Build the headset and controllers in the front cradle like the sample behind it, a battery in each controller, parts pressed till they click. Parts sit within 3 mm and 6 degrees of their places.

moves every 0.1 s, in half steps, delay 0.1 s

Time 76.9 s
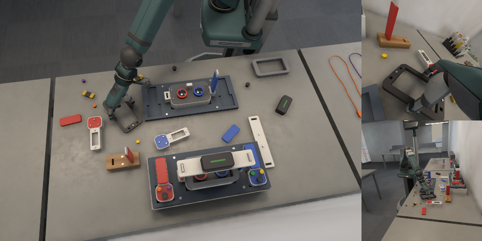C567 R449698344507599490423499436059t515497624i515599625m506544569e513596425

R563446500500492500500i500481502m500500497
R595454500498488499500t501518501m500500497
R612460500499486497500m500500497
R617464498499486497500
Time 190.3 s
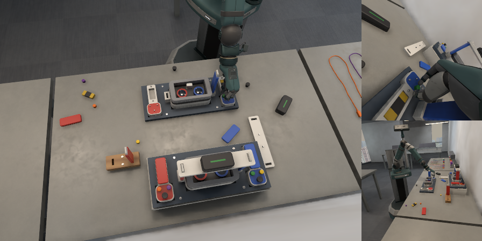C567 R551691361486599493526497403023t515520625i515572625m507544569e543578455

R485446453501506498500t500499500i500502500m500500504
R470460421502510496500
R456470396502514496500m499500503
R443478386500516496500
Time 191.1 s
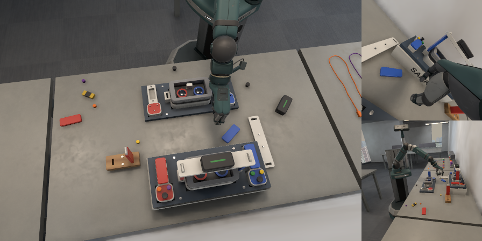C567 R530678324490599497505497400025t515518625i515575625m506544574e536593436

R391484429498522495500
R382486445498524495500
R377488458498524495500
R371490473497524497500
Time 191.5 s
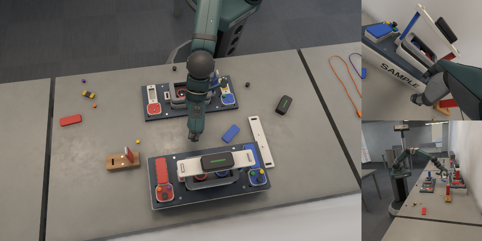C567 R510675312493600498490497401025t515518625i515575625m506544574e526605426

R367492487497524497500
R367494502499524497500
R370498512499524497500
R380502520499522497500
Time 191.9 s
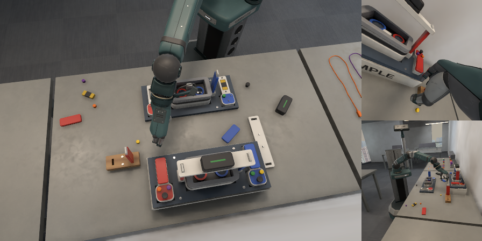C567 R480674311496600498471497404025t515518625i515575625m506544574e515614424

R398508523499518497500
R435522517498512499500
R468534509
R488526504500502500500
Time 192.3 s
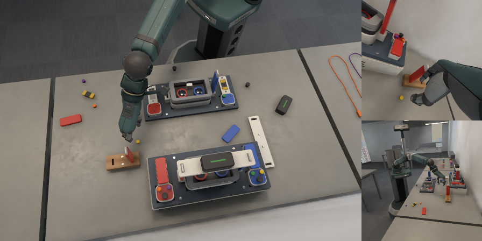C567 R466677314498600498462497408025t515518625i515575625m506544574e509618424

hold
hold
hold
R503508499t500505500i500495500
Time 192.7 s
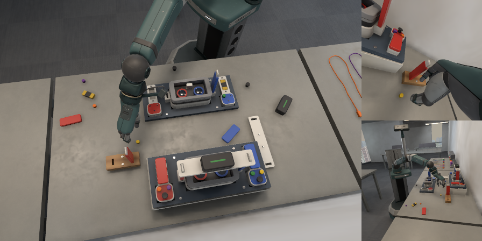C567 R465679314498600498462497408025t515518625i515575625m506544574e509619424

R504518500
R503534499499498502500t500505500i500495500
R500548500t500501500i500499500
R500560500500500500500t500505499i500495499m500500499
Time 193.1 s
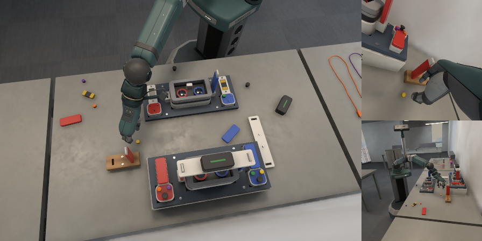C567 R465686314497600498462497407018t515523625i515570625m506544574e509620423

R500566500t500503500i500498500m501500500
R500566500t500503499i500496499m500500499
R500560500t500499500i500501500m500500501
R500548500t500499500i500500501
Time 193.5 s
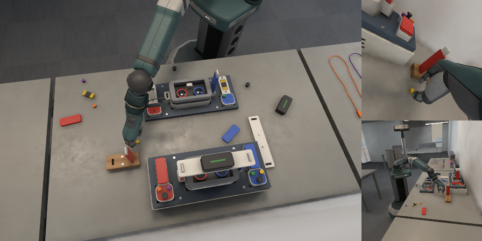C567 R465701314497600498462497407014t515526624i515568625m506543574e508625422

R499534502i500501501
R499518502
hold
hold
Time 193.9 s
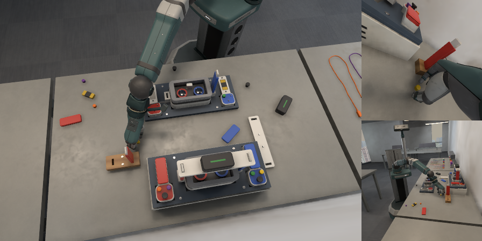C567 R465704314497600498462497408015t515526624i515568626m506543575e508627421

hold
R500502500t500504500i500494499
R500504500
Rt500504500i500494500
Rt500504500i500496500
Rt500504500i500496500
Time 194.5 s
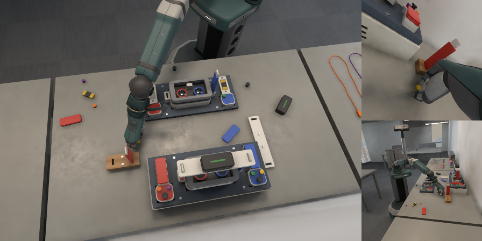C567 R465704314497600498462497408009t515528624i516562625m506543575e508627421

Rt500505500i500495500
Rt500505500i500496500
Rt500505500i500495500
Rt500501500i500497500
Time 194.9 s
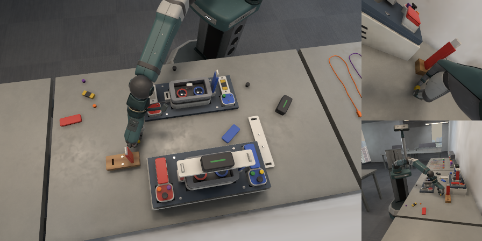C567 R465704314497600498462497408004t515531625i516558626m506543575e508627421

Rt501505498i501495498m500500499
R500502500t501509497i501492497m500500497
R506492500t501511497i501491497
R517478500500498500500t501510497i501492497m500500497
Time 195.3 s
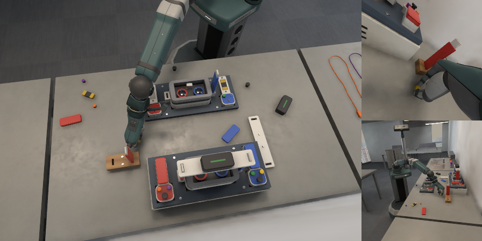C567 R466704314498600498462497407003t515532624i516556625m506544572e508626421

R547468502500494500500t501509498m500500497
R576466505500490500500m500500497
R603466512500486500500t501508498m500500497
R617466520500484500500m500500497
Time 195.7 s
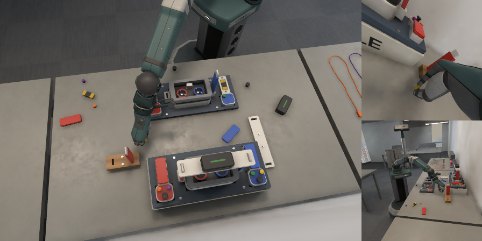C567 R477698315498600497467497406002t515532624i516556625m506544569e515615424

R625466527500482500500
R627470532500482500500i501493498m500500497
R626472541500482500500
R626474547503482499500m500500497
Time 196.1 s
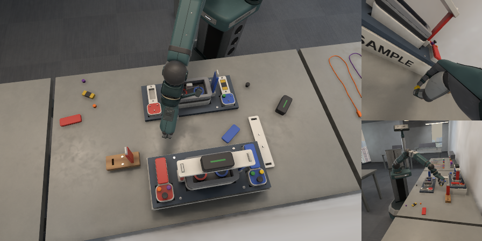C567 R503691321497600496480496402003t515532624i516556625m507544566e526600430

R623476554503482499500
R618478561501482498500
R616482571501482498500m500501498
R611486578503482499500
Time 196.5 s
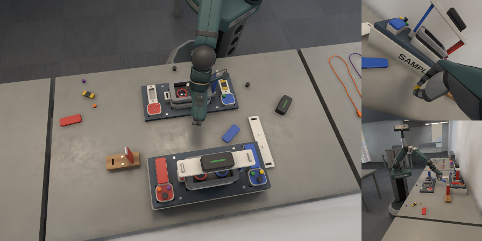C567 R527686333498600496492496400003t515532624i516557626m507544564e535588441

R607494582503482499500
R601500587500482500500
R590510586500482500500
R576520579503484499500
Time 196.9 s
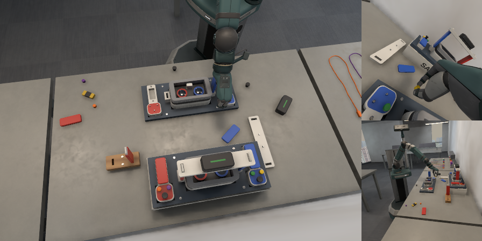C567 R548686351498600496506496400003t515532624i516557626m507545563e542580452

R554530559503490499500
R535532536501494498500
R518524518
R509510506502498501500
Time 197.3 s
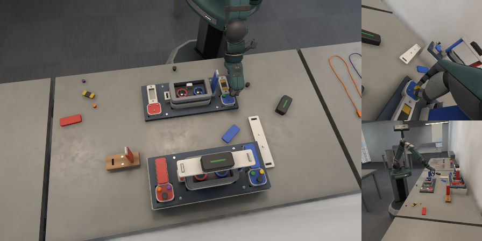C567 R558691362499600496513496401003t515532624i516557626m507545563e544579455

hold
hold
R500504500
R498508499
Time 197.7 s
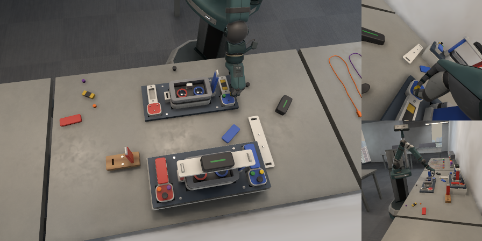C567 R559692362499600497514497401003t515532624i516557626m507545563e545579454

R498508499
R500506500
R500506500
R500508500
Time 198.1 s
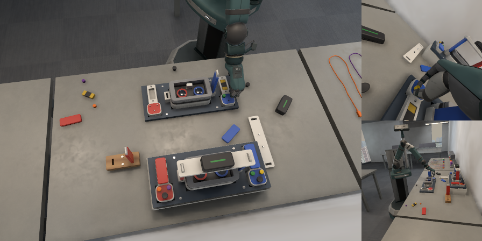C567 R558694362499600497513497401003t515532624i516557626m507545563e545579453

R500508500
R500508500
R500504500
hold
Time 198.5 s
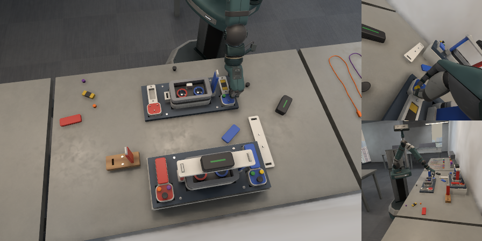C567 R558695362499600497513497401003t515532624i516556625m507545563e545580452

hold
Rt501506498i501494498
R500498500t500502499i500498499
Rt500499500i500501500
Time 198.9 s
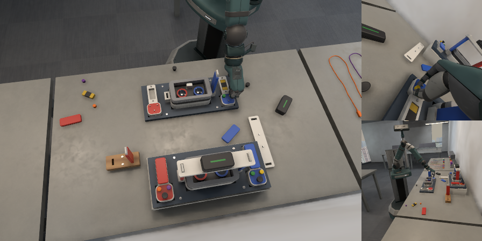C567 R558695362499600497513497401004t515532624i516557625m507545563e545580452

R499498502t500497500i500503500
R498490504t500495500i499505500
R500480506503500499500t500483500i499520500m500499505
R498482514508500501500t500487500i499518500m500499504
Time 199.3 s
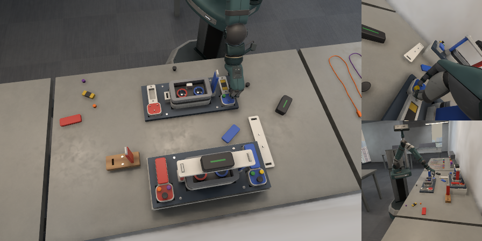C567 R558693362499600497513498401014t515525624i515564626m507545563e545579454

R497488523513500501500t500492500i500512500m500499508
R496494526514500502500m500500506
R496496526513500501500m500500506
R497498518508500501500m500500504
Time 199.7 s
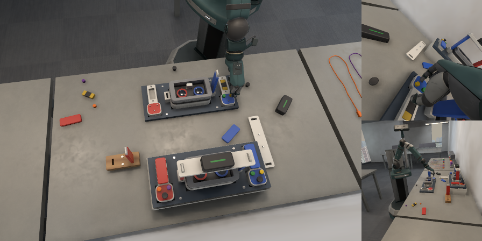C567 R558691368498600506513507401027t515517624i515576626m507544572e544577457

R497502512506500500500
R498506506
R499512502
R498526504
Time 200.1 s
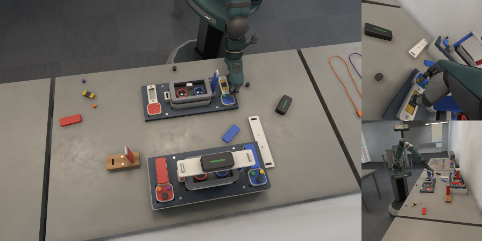C567 R557692369497600509513509401027t515517624i515575625m507543574e544577457

R499542508i500501500
R497550512
R497550514i500504501
R495536511
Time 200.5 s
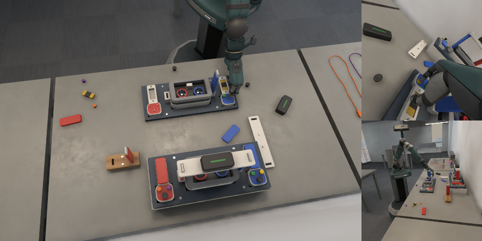C567 R558693369498600504513504401026t515517624i515574623m507543574e544577456

R495518507i500505502
R497504503i500505503
R497492501
R498492499
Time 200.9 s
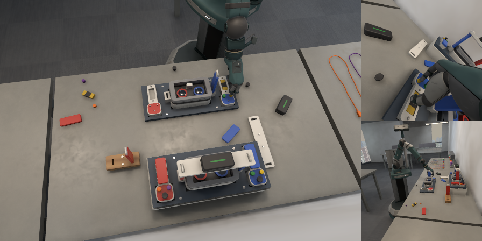C567 R558692370498600508513508401028t515517624i515577626m507543574e544577458

hold
R498498499i500498499
hold
Ri500498499
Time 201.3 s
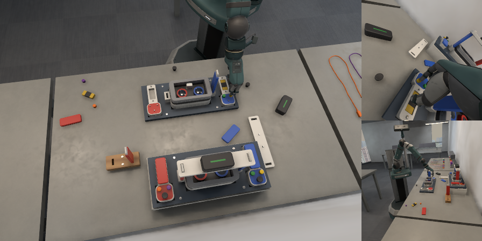C567 R557692369497600509513509401028t515517624i515577626m507543574e544577458

hold
R500502494496500500500t500511500i500489500
R503506482489500500500t501511498i501489498m500500499
R505508472486500498500t500503500i500496500m499500500
R505508467484500498500t500503500i500496500
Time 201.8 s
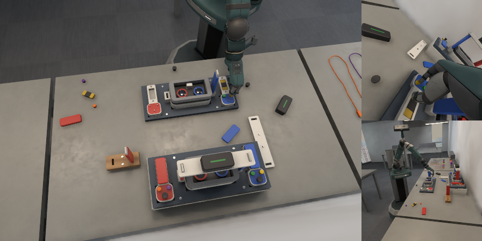C567 R558693365498600502513502401015t515525624i515568625m506543574e544578456

R504508476486500498500t500500501m500500501
R500510489t500503500
R499512497t501510498i502489497m500500499
R500512500t502525492i504476491m500500497
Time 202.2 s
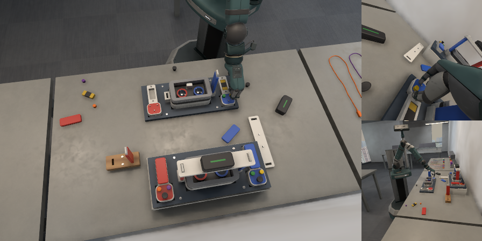C567 R558695362498600497513497401010t515529624i516563625m506543574e545579453

R500508500t500505499i500495499m500500499
Rt499493502i498509503m500500501
Rt500492502i498511503m500500502
R500504500t500492502i499510502
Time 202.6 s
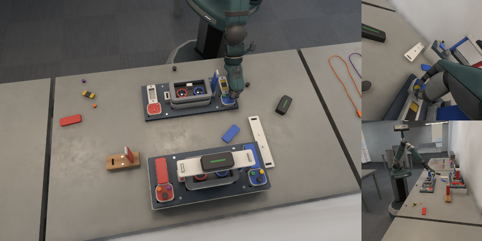C567 R558696362499600497513497401010t515529624i515565626m506543574e545580452

Rt500498500i500503500
Rt500506500i500494500
R500502500i500493500
R500504500i500494500
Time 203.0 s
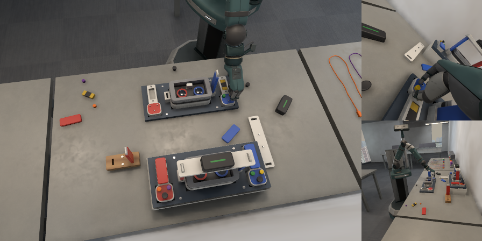C567 R558696362499600497513497401006t515531624i515563626m506543574e545580452

Rt500505500i501493500
Ri501493500
Rt500503500i501496500
R500502500t500504499i501495498
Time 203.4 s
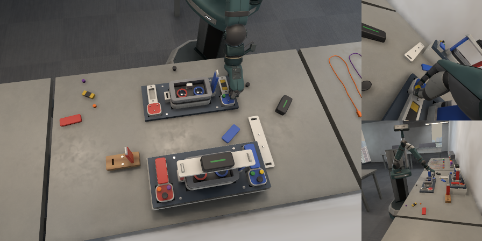C567 R558695362499600497513497401003t515533625i516559627m506543574e545580452

R500498500t500508497i501491496m500500497
Rt501512496i502489495
R500496500m500500497
Rt501512496i502489496m500500497
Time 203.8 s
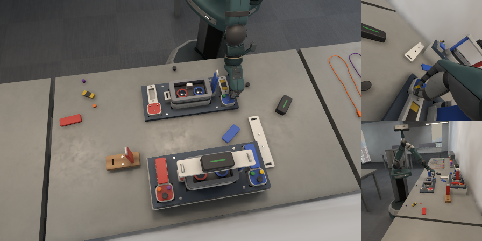C567 R558695362499600497513497401002t515534624i516557625m506544571e545580452

Rm500500497
Rt501511497i501489497m500500497
R500500500t501506499i501494499m500500499
R500504500t500500501i501500500m500500502
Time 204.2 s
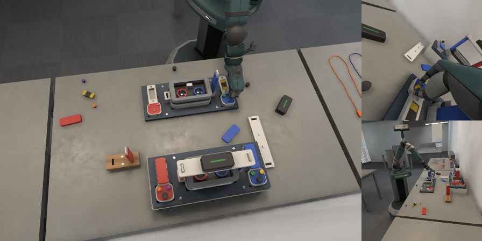C567 R558695362499600497513497401002t515534624i516558626m506544568e545580453

R500506500t500498500i500502500
Rt500496499i500504499
R501492503t500489499i499511499m500500501
R506472507500498500500t500488499i499511499m500500502
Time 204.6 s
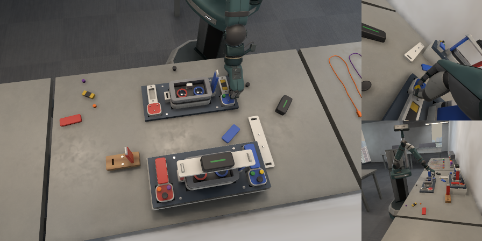C567 R558695362499600497513497401008t515529624i516562625m506544571e545580453

R524468521500494500500t500492500i499508500m500500502
R552486543500488500500t500498500m500500502
R572508557500482500500m500500502
R580518563502480501500
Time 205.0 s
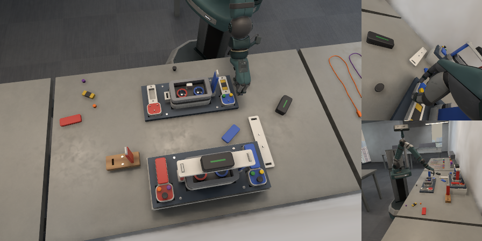C567 R567692370499600496521497402020t515522624i515570625m507544573e547577459

R572522555502480501500t500501500
R558524543500484500500
R538520528
R520510515501496498500
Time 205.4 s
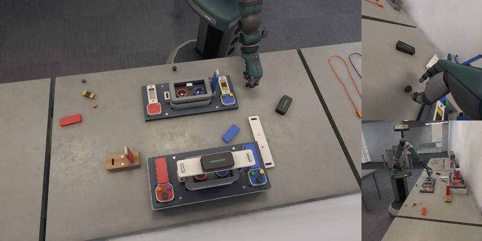C567 R579697379499600496532497405019t515523624i515570625m507544574e551576460

hold
hold
hold
R500514500
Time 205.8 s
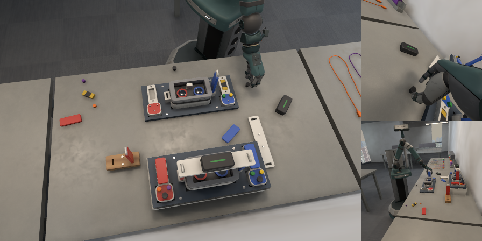C567 R580697379499600497532497405019t515523624i515570625m507544574e551576460

R500526500
R501528498
R500522500
R498512499500500500500
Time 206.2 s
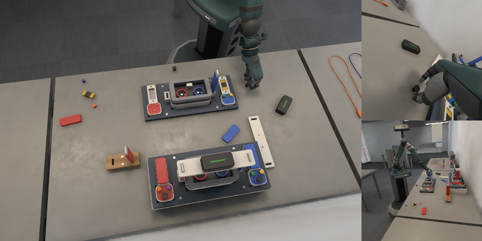C567 R580702379499600497532497405019t515523624i515570625m507544574e552579456

hold
R500500500
hold
Rt500504500i500496500
hold
R500502500i500496500
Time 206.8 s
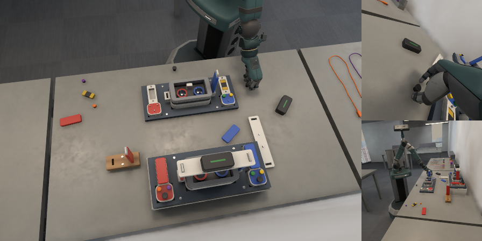C567 R580703379499600497532497405016t515525624i515569625m507544574e552579456

Rt500503500i500496500
Rt500503500i500496500
Rt500503500i500496500
Rt500503500i500496500
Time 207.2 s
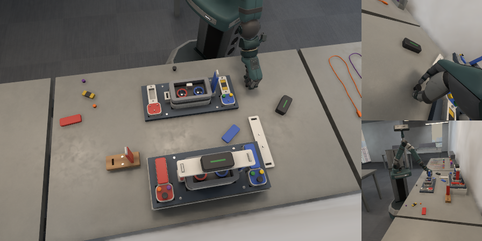C567 R580703379499600497532497405010t516528624i515564625m507544574e553579455

Rt499503500i500496500
Rt499503500i500495500
Rt500501500i500498500
Rt501505499i501495498m500500499
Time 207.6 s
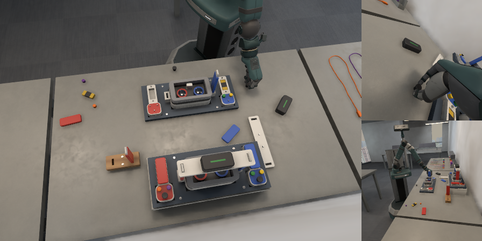C567 R580703379499600497532497405007t515530624i515561626m507544574e553579455

R497498501t501509497i501491496m500500497
R496486498i501492497
R492470493500502500500t501509498i501492498m500500497
R477456478500506500500m500500497
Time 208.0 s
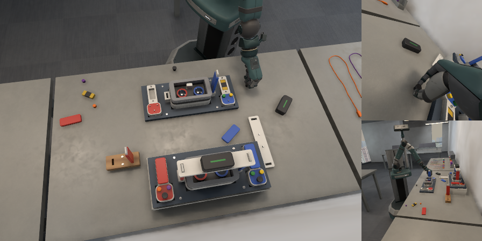C567 R579701379499600497532497405006t515531624i516560625m507544571e552578457

R459450462500512500500m500500497
R439452443500516500500t501508498m500500497
R425458429500520500500
R422470427500520500500i501493498m500500497
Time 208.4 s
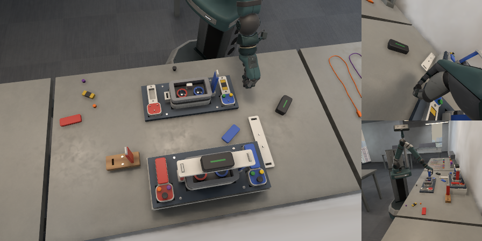C567 R570691370498600497523497403006t515531624i516560625m507544568e547577459

R428484434500516500500m500500497
R442504451499512502500m500500497
R460518466499508502500m500500497
R479516483
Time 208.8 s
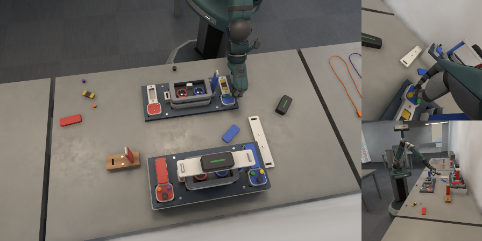C567 R557689357498600498513498401006t515531624i516560625m507544565e544580452

hold
hold
hold
R499504502
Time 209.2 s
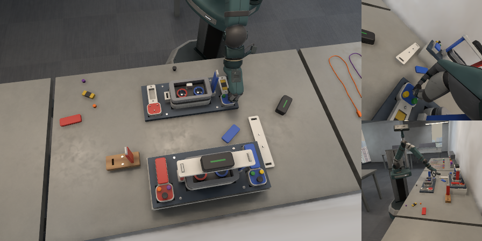C567 R556691356498600498512498401006t515531624i516560625m507544563e544580451

R499506502499498502500
R499508502
R500508500
R500508500
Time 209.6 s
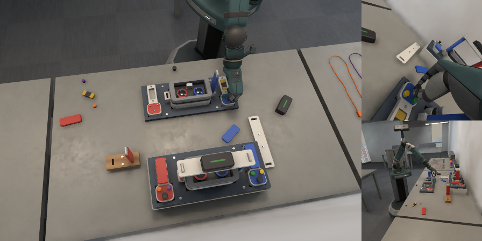C567 R555692356497600497513498401006t515531624i516560625m507544563e544581451

R500506500
R500508500
R500508500
hold
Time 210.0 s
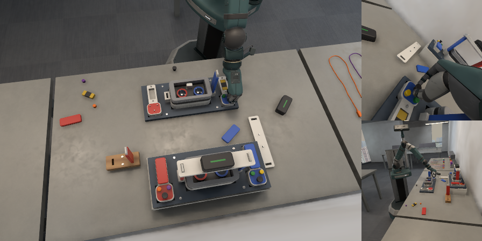C567 R555694356497600497513498401006t515531624i516560625m507544563e544581450

hold
hold
Rt501506498i501495498m500501500
R502498501t500502500i500498500
Rt500499500i500501500m500499500
